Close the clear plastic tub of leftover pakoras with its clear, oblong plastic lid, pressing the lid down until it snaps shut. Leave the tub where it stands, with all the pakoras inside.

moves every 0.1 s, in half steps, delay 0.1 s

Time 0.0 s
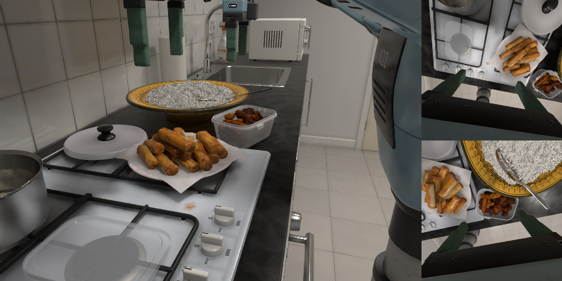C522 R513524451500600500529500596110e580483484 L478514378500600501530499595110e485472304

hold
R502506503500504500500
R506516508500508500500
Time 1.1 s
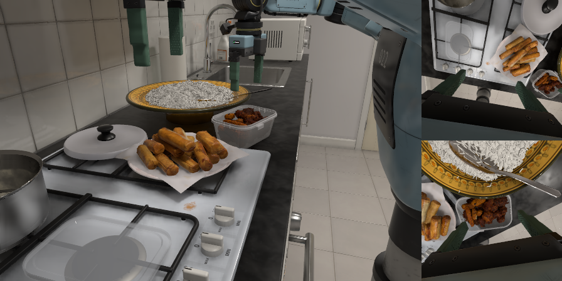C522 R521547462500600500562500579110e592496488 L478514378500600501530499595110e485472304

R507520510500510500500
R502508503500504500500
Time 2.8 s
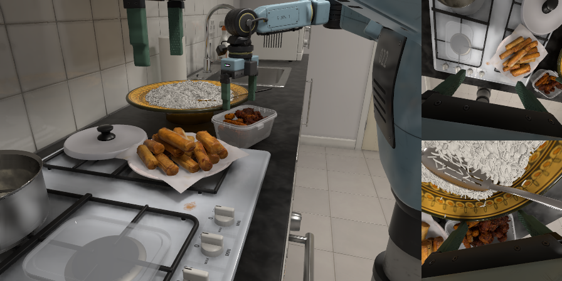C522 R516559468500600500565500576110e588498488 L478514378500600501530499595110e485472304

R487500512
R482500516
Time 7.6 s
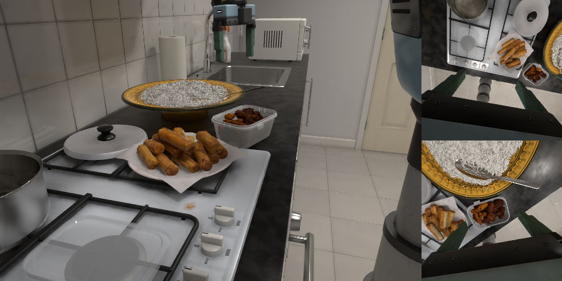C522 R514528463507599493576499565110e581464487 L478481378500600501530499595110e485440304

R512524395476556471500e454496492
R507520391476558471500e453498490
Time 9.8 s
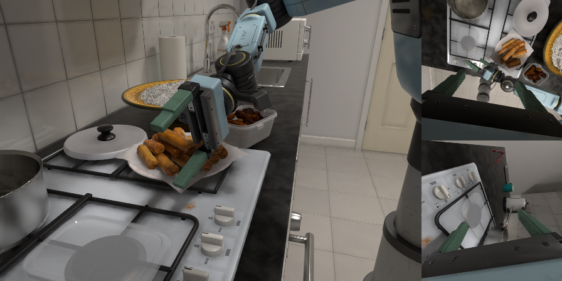C522 R480547350449538423483408466110e533495460 L478481378500600501530499595110e485440304

R480532470496514495500
R489520481499508498500
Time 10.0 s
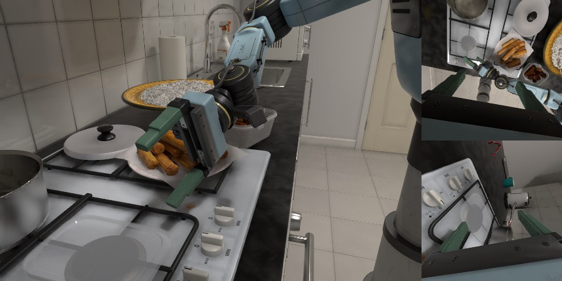C522 R478551346445537425478407470110e532502454 L478481378500600501530499595110e485440304

R494510492
hold
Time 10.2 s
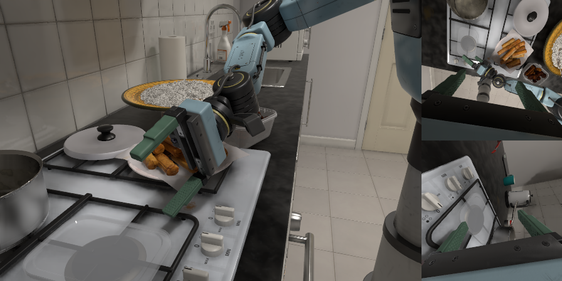C522 R476553344443537427477407471110e531506451 L478481378500600501530499595110e485440304

hold
hold
R502502499
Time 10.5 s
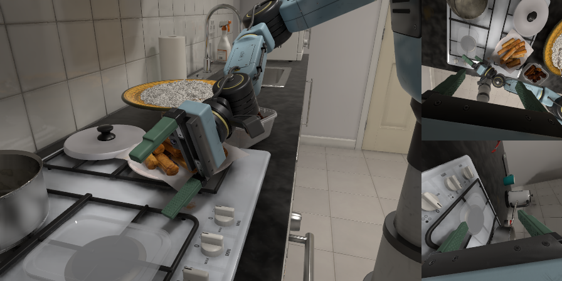C522 R476553344443537427477407471110e531506451 L478481378500600501530499595110e485440304

R503506500
R503508500
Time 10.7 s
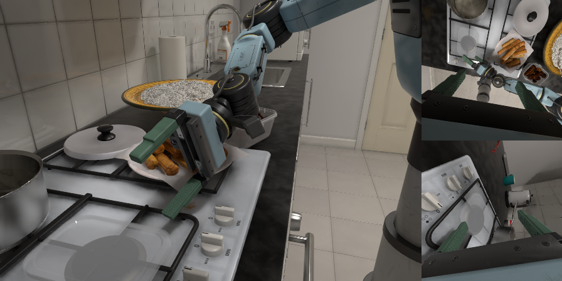C522 R477553344443537427477407470110e531506451 L478481378500600501530499595110e485440304

R501508502
R500508500
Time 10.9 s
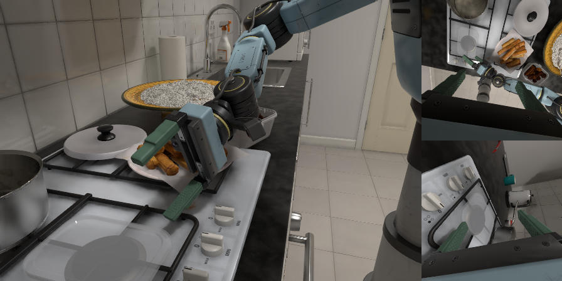C522 R477554344443537427477407470110e532507451 L478481378500600501530499595110e485440304

R500508500
R503508500
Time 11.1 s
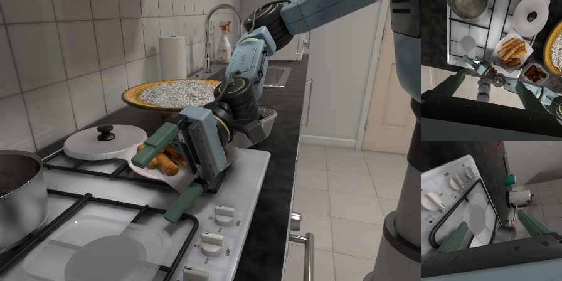C522 R477555344443537427477407470110e532508451 L478481378500600501530499595110e485440304

R503510500
R503510500
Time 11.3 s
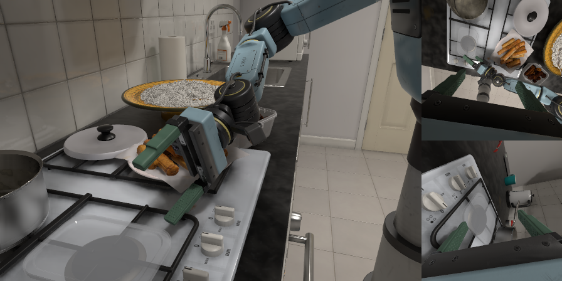C522 R477556344443537427477407470110e532508451 L478481378500600501530499595110e485440304

R500510500
R500510500
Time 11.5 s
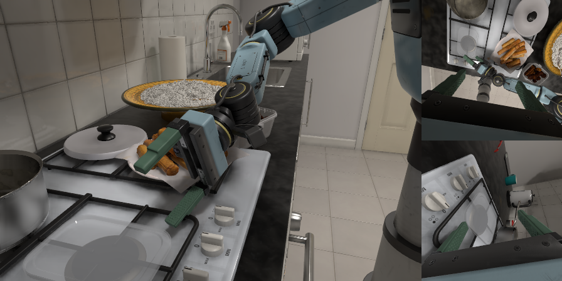C522 R477557344443537427477407470110e533510451 L478481378500600501530499595110e485440304

R500512500
R500512500
